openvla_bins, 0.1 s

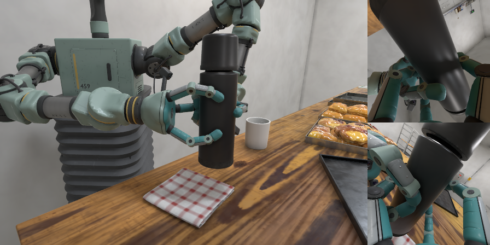R 64 -17 456, 98 5 -19, -19 23 -95, 86, tips 0 -73 147, 34 20 147, -34 20 147. L 47 -27 483, -39 27 -88, 92 12 -37, 52, tips 0 65 146, 9 -17 141, -6 -17 140. Camera 322, 0 -95 -30

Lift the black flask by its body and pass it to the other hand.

128 128 128 128 128 128 126 128 128 128 126 126 128 130 126 128 128 128 128 128 128 128 67 128 128 128 128 128 128 128 128 128
